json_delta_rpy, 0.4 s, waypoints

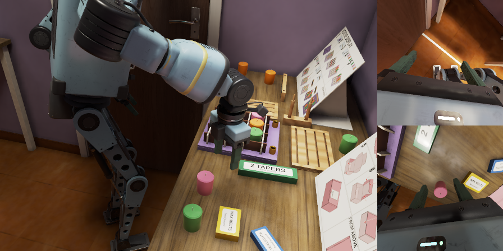R 212 -592 911, 1 0 -100, 13 -99 0, 64. L 137 196 637, 52 -16 -84, -18 -98 7, 110. Base. Camera -141 -1168 1447, 32 77 -55, 93 -37 3

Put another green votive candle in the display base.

{"right": {"position": {"x": -103.1, "y": -75.4, "z": -2.9}, "rotation": {"roll": -0.1, "pitch": 0.2, "yaw": 0.5}}, "left": {"position": {"x": 0.3, "y": 0.0, "z": 0.2}}, "base": {"forward": 0.1, "left": -0.1, "turn_left": 0.0}}
